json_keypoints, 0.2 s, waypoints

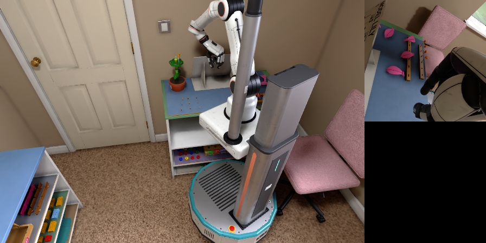R 515 -191 1008, 0 0 -100, -75 -66 0, 9, tips 22 45 176, 22 88 178, 9 62 106, -14 57 94, -31 56 84. Base. Camera -574 730 1766, 64 -37 -67, -53 -85 -4
{"arm": {"points": [515.5, -190.6, 1128.4, 526.0, -181.7, 1008.3, 504.6, -200.6, 1008.5], "thumb": [21.6, 45.1, 176.2], "index": [21.7, 87.8, 178.4], "middle": [9.2, 62.0, 105.7], "ring": [-14.1, 57.2, 93.6], "little": [-30.7, 55.7, 84.2]}, "base": [0.0, 0.0, 0.000]}

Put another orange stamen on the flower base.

{"arm": {"points": [474.9, -222.8, 1112.7, 485.3, -215.3, 992.6, 461.9, -231.6, 992.9], "thumb": [21.7, 45.4, 176.2], "index": [21.8, 87.5, 178.2], "middle": [9.1, 62.0, 105.8], "ring": [-14.2, 57.1, 93.7], "little": [-29.8, 55.8, 83.8]}, "base": [0.1, 0.0, 0.000]}
